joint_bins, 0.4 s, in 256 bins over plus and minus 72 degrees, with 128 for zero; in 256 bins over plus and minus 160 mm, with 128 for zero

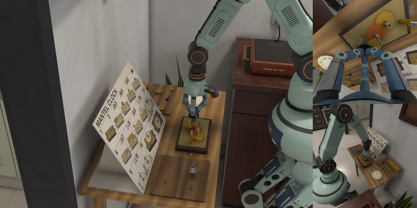R joints 6 20 125 2 26 -23, 372 -41 887, 1 0 -100, 97 26 1, 6, tips 0 -12 146, 9 5 146, -10 5 146. Torso joints 270. Base. Camera 597 1303 1816, -5 -83 -55, -100 6 0

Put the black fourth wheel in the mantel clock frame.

128 130 128 128 126 128 0 128 128 128 128 128 128 128 128 128 128 128 128 128
